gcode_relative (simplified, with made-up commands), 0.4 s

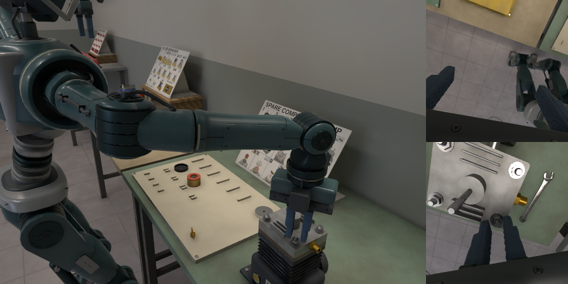R 320 -683 206, -1 0 -100, 46 -89 0, 17. L 283 396 512, 0 0 -100, 0 -100 0, 110. Base. Camera -95 -960 605, 55 73 -40, 80 -60 0

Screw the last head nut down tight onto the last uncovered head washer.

T1 G91 G1 X-0.1 Y0.0 Z0.0 A0.4 B-0.4 C47.2 S17.1
